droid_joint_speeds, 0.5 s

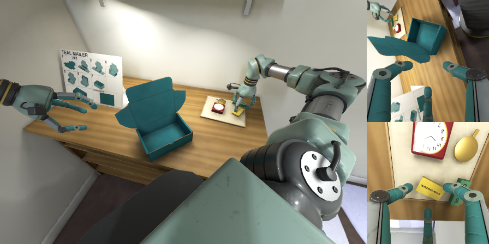R joints 113 93 -122 80 -118 96 -139, 326 -665 67, 0 0 -100, 13 -99 0, 70, tips 0 -43 147, 38 22 147, -37 21 147. L joints 75 20 -46 84 -124 117 154, 541 9 255, -10 -64 -77, -69 60 -41, 71, tips 0 43 146, 38 -22 146, -38 -22 147. Torso joints 356. Base. Head -40 48. Camera 95 -44 570, 51 -43 -75, -64 -77 1

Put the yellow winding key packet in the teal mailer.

[-0.16, -0.06, -0.09, -0.05, 0.21, -0.31, 0.10, 0.51, 0.000, 0.000, 0.000, 0.000, 0.000, 0.000, 0.000, 0.000, 0.000, 0.00, 0.00, 0.00, 0.00, 0.00, 0.00, 0.00, 0.50, 0.000, 0.000, 0.000, 0.000, 0.000, 0.000, 0.000, 0.000, 0.000, 0.000, 0.000, 0.000, 0.000, 0.00, 0.00]
